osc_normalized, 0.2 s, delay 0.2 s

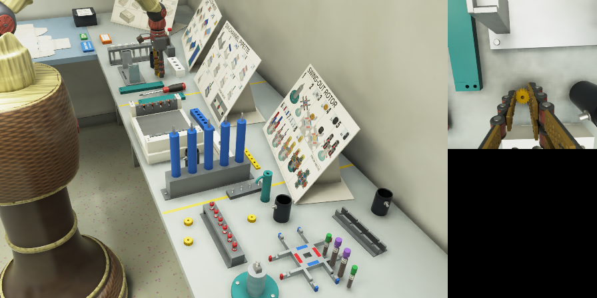R 604 463 23, 0 0 -100, -2 100 0, 20. Base. Camera 206 -1293 886, 31 75 -59, 93 -36 3

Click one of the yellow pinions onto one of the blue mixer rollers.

[-0.002, -0.006, 0.294, 0.000, 0.000, 0.000, 0.99, 0.000, 0.000, 0.000]
